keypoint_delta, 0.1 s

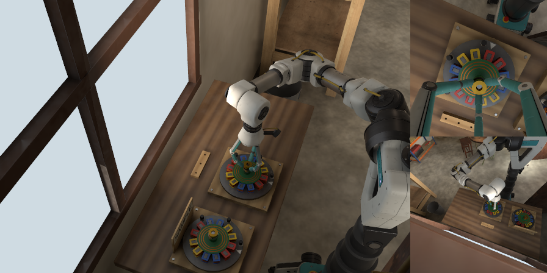R 145 1290 938, 0 100 0, -49 0 -87, 24, tips 0 -17 199, 16 10 199, -16 10 199. Base. Camera 1386, 0 77 64, 100 0 0

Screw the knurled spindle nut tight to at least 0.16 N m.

R501499499492500486507500512t500506498i490495496m509496497 B500500500
